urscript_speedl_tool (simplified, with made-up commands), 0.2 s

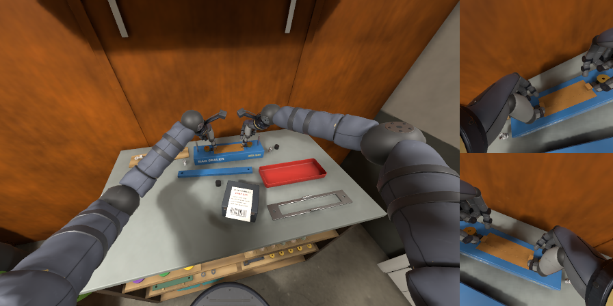R 61 452 576, -28 96 -5, -13 1 99, 15, tips 15 26 124, 15 68 126, 6 43 75, -10 41 66, -22 39 60. L -74 451 554, 29 96 5, 20 -1 -98, 15, tips 15 -26 124, 15 -68 126, 6 -44 74, -10 -40 66, -22 -39 60. Base. Head 0 43. Camera 547, 0 68 73, 100 0 0

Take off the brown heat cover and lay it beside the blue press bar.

right: speedl(in_tool([-0.003, 0.002, 0.004, 0.00, 0.00, 0.00]), a=5)
right: rq_move(215)
right: set_thumb([0.000, 0.000, 0.000])
right: set_index([0.000, 0.000, 0.000])
right: set_middle([0.000, 0.000, 0.000])
right: set_ring([0.000, 0.000, 0.000])
right: set_little([0.000, 0.000, 0.000])
left: speedl(in_tool([0.000, 0.000, 0.000, 0.00, 0.00, 0.00]), a=5)
left: rq_move(214)
left: set_thumb([0.000, 0.000, 0.000])
left: set_index([0.000, 0.000, 0.000])
left: set_middle([0.000, 0.000, 0.000])
left: set_ring([0.000, 0.000, 0.000])
left: set_little([0.000, 0.000, 0.000])
set_base([0.000, 0.000, 0.00])
set_head([0.00, 0.00])
